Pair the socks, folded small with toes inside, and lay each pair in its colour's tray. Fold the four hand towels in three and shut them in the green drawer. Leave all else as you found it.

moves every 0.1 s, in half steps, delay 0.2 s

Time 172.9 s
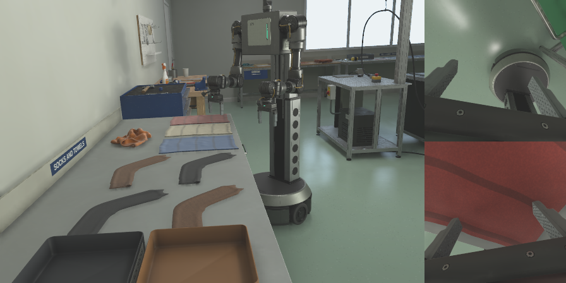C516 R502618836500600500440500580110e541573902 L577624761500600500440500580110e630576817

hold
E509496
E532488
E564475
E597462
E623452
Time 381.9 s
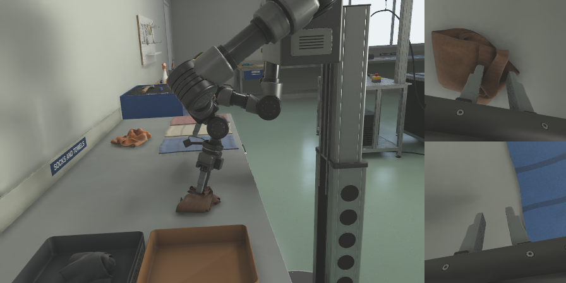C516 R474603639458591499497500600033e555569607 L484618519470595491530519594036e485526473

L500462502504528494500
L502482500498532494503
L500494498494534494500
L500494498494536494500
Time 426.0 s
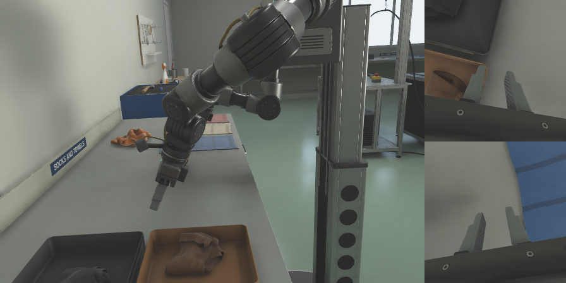C516 R474603639458591499497500600033e555569607 L459597453458591498495500600030e521503408

L542500554
L518500522
hold
L500500498502502498500
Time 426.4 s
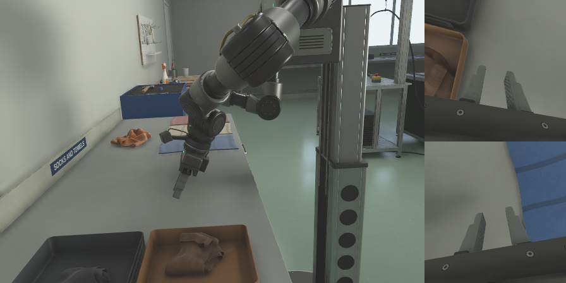C516 R474603639458591499497500600033e555569607 L470597467457590498496500600030e518506411

hold
L500500500500500500500
L498500504
L494500516500504502500
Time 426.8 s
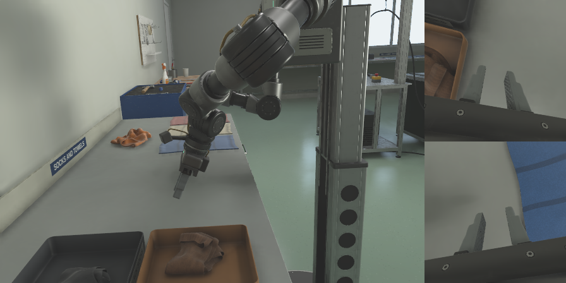C516 R474603639458591499497500600033e555569607 L470597466458591499497499600030e518506411

L486498536502510506500
L478496560502518510500e494532518
L471492586502524514500e492548528
L467488610504528516500e490562540
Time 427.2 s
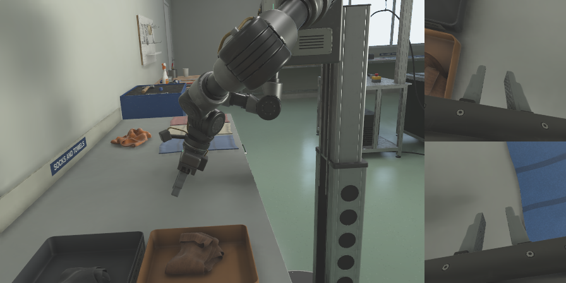C516 R474603639458591499497500600033e555569607 L468597471456590502501499600030e517507412

L465480628504528520500e492574550
L465474638504528522500e500586558
L469466642506526524500e510594566
L473460632504520524500e523602574
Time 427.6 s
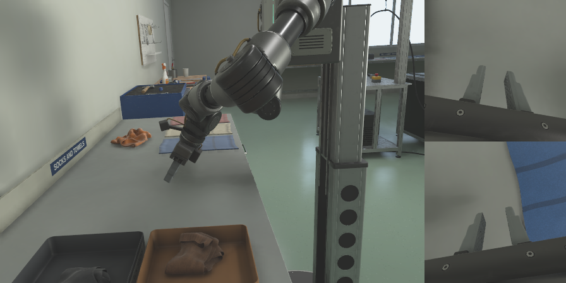C516 R474603639458591499497500600033e555569607 L462594494447584513520498598030e515519419

L477456616502514522500e537606582
L483458594500506518500e553606588
L490466568498500510500e567602592
L498480536496494502500e579592595
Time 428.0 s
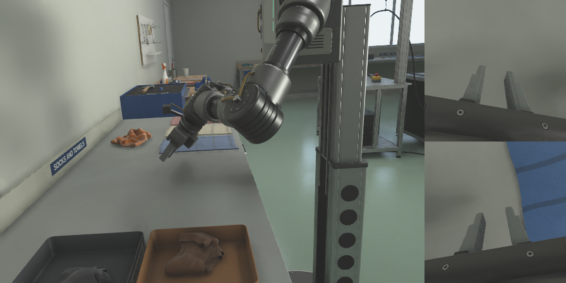C516 R474603639458591499497500600033e554569606 L456587519437575522533500594030e519539435

L506494508494490494500e587580593
L518512486492488488500e591566589
L530528470492488480500
L542540460494488476500
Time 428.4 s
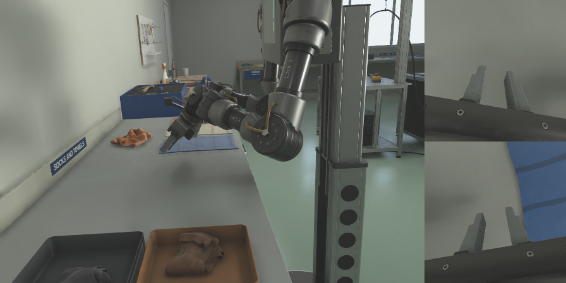C516 R474603639458591499497500600033e554569606 L456584526437576517530503595030e535559455

L550546454494488474500e576522557
L556548456494492474500e568514546
L556546460496494474500e560508540
L552540468498496478500
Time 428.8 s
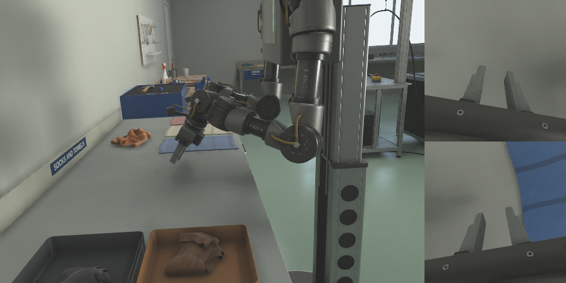C516 R474603639458591499497500600033e555569607 L466593518450586510523502597030e554568473

L540528478498496484500
L524516488498498490500
L508506494
hold
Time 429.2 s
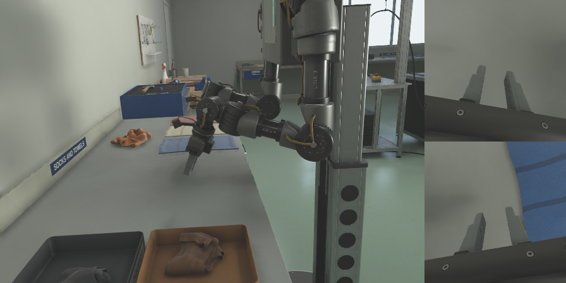C516 R474603639458591499497500600033e554569606 L475600513462592508520500598030e566569481

hold
hold
hold
B500500496
B500500490
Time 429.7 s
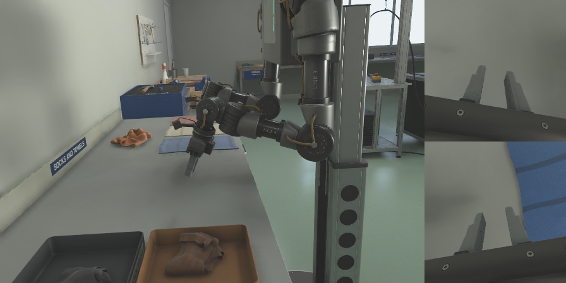C516 R474603639458591499497500600033e554569606 L476600512463593507520500598030e566569481

L500500500 B500500482
B500500474
R502500502 L500500502 B500500467
B500500461
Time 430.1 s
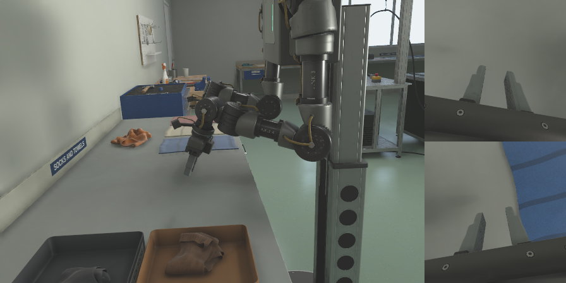C516 R477603642458591500500500600033e556569607 L475600515464593509523500597030e564569482

B500500454
B500500448
R500500502 B500500443
L500500502 B500500437
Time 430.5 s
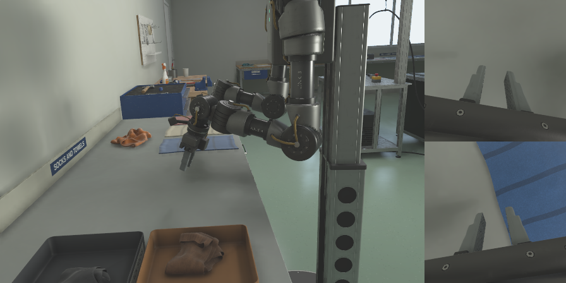C516 R488603654459591505511500599033e562569610 L471600528465593513534500594030e556569484

B500500433
B500500428
R502500499 B500500425
B500500421
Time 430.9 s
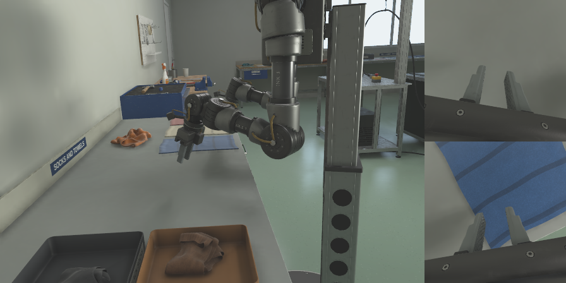C516 R508603669460591513530500596033e573569612 L468600549468593519551500586030e543569490

B500500419
B500500417
B500500416
B500500415
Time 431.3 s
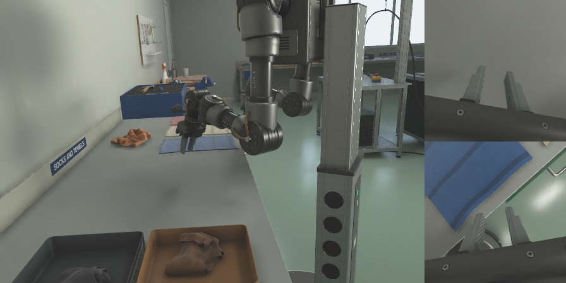C516 R533603681464591520548500588033e587569612 L469600571472593525567500574030e529569500

B500500416
B500500417
B500500418
B500500420
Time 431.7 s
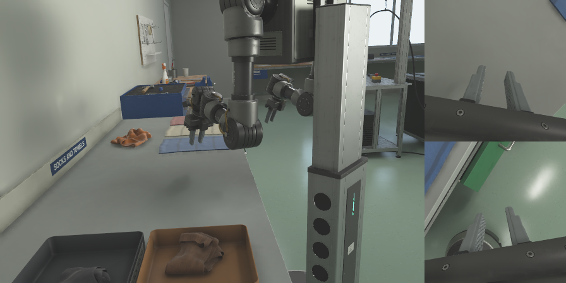C516 R572603690471591530571500570033e601569608 L479600602481593532586500552030e518569515

B500500424
B500500427
B500500431
B500500436
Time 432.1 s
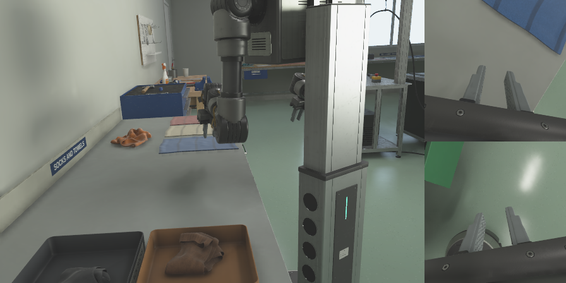C516 R601603688478591535584500554033e614569602 L492600623488593535595500532030e510569531

B500500440
B500500445
B500500452
B500500458
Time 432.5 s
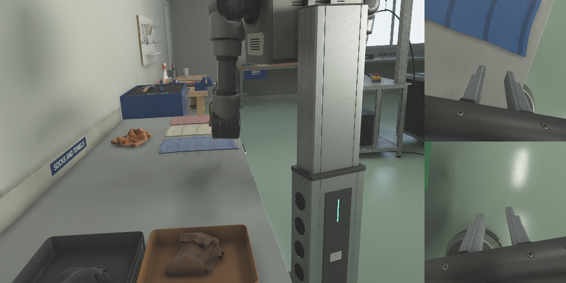C516 R631603680486591539594500533033e623569594 L510600641496593537599500510030e507569545

B500500465
R498500502 B500500472
L498500500 B500500480
B500500486
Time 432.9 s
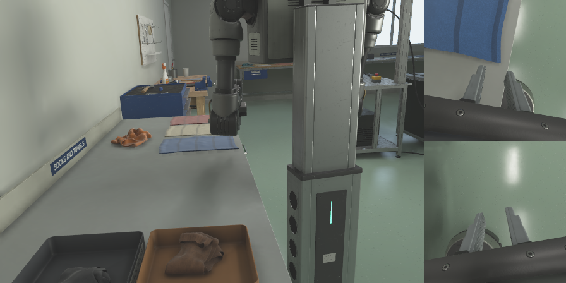C516 R647603673492591541598500521033e628569588 L522600649501593537600500497030e507569555

R498498500 L498500498
B504500499
R500500500 B511500501
B521500500
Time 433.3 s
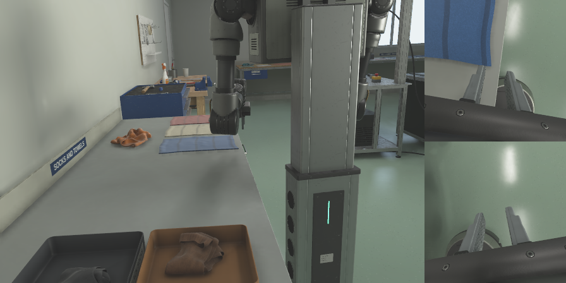C516 R652603670493591541599500516033e629569586 L526600652503593537600500493030e507569558

B530500500
B539500500
L499502506 B547500501
B553500500
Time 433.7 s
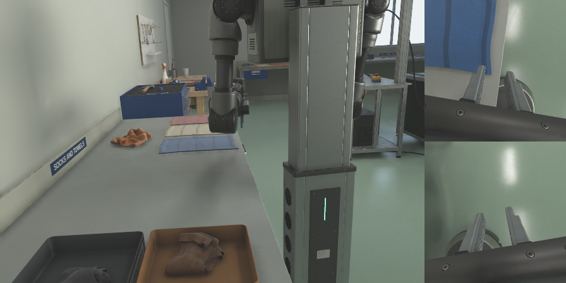C516 R651602677493591542599500516033e628569594 L525600659503593538600500493030e506569566

B559500500
B564500500
B567500500
B568500500
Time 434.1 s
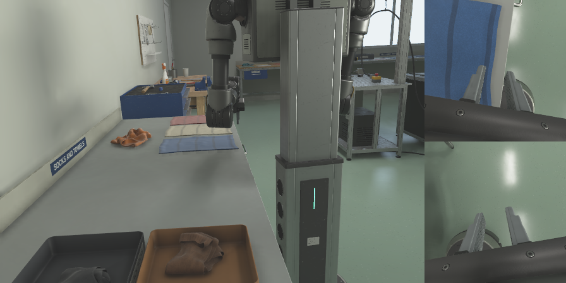C516 R648603700493591541599500516033e625569617 L522600682503593537600500493030e503569588

B569500500
B569500500
B566500500
B563500500
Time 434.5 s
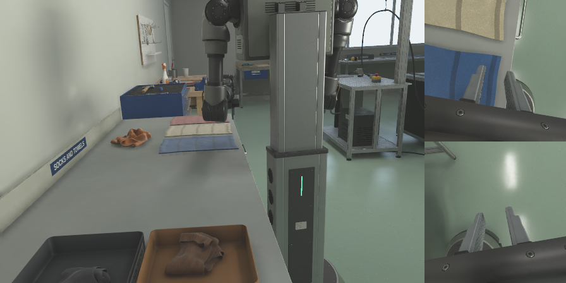C516 R644603726493591541599500516033e621569646 L518600708503593537600500493030e499569618

B557500500
B552500500
B545500500
B537500500
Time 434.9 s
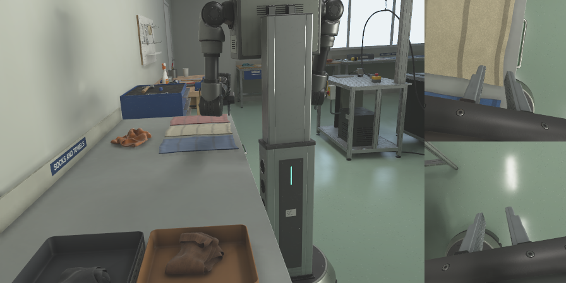C516 R640603757494591541599500516033e617569673 L514601739503593537600500493030e495569645

B528500500
B519500500
B509500500
B502500503
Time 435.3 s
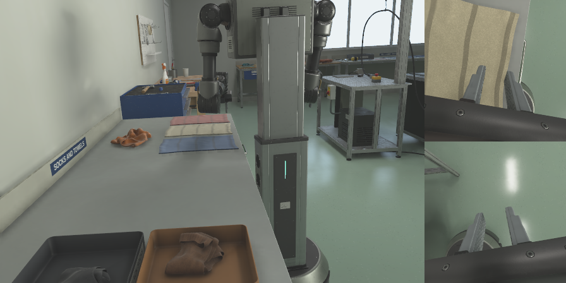C516 R637603774494591541599500516033e615569689 L511601755503593537600500493030e493569661

B499500508
B499500515
B500500523
R497500504 B500500530
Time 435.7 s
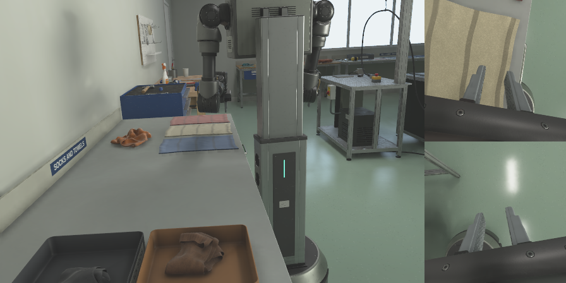C516 R636603776493591541599500517033e615569692 L510600756502593537600500494030e493569663

L498500502 B500500537
R498500500 B500500543
B500500549
L499500498500498500500 B500500555
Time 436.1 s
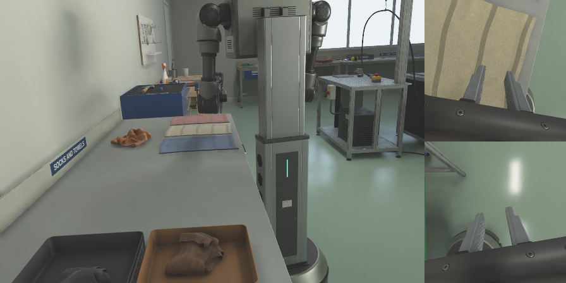C516 R625603782490591540597500526033e612569696 L502600752499593537600500502030e493569656

B500500561
B500500565
B500500570
B500500573
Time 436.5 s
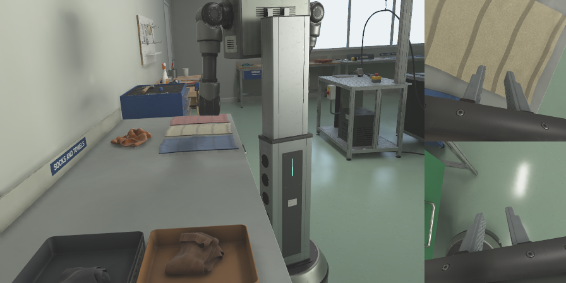C516 R605603790483591538591500541033e605569703 L488600740493593536598500519030e493569644

R498498499 B500500577
B500500580
B500500581
B500500582
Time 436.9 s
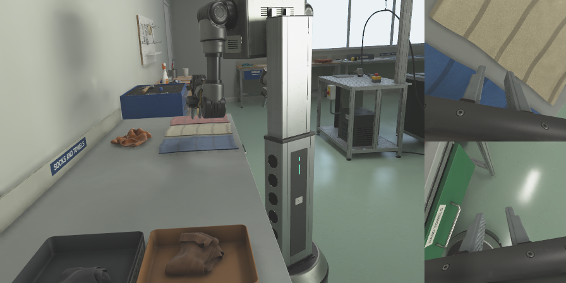C516 R575603795475591534580500560033e594569711 L472600720485593534592500540030e498569629

B500500584
L501500499 B500500586
B500500585
B500500582
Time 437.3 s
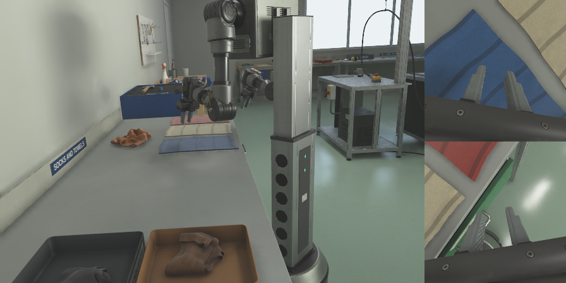C516 R541603793468591526563500578033e581569716 L459600695477593529579500562030e508569613

B500500582
B500500579
B500500576
B500500574
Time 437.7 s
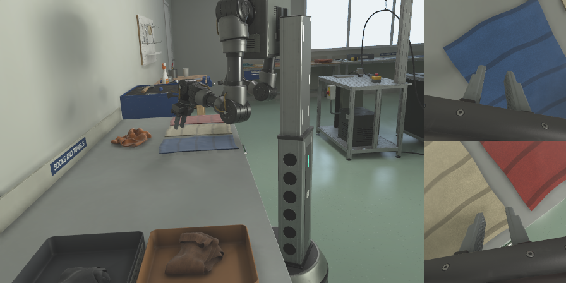C516 R508603782462591517541500591033e566569718 L454600667470593522561500579030e521569600

B500500568
B500500563
R502500502 B500500559
B500500554
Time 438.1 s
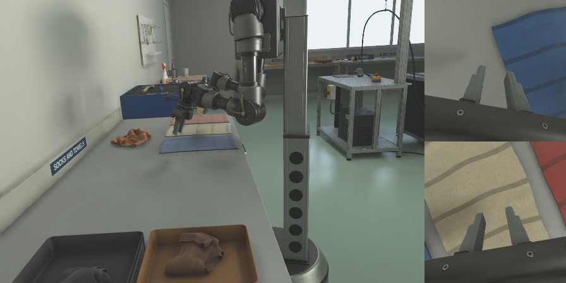C516 R482603766459591509520500598033e553569717 L455600642466593515542500591030e535569592

B500500549
B500500542
B500500535
L500500502 B500500528
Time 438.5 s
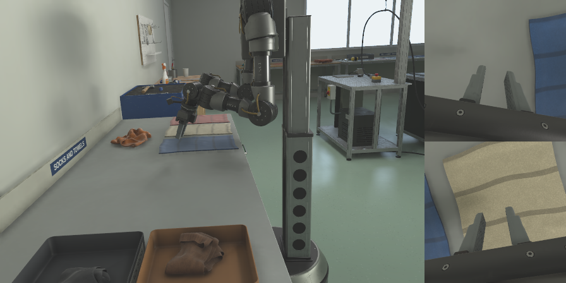C516 R465603751458591502504500600033e543569714 L459600624464593510526500597030e547569587

R500500502 B500500521
R502500502 B500500513
R502500502 L498498502 B500500507
hold
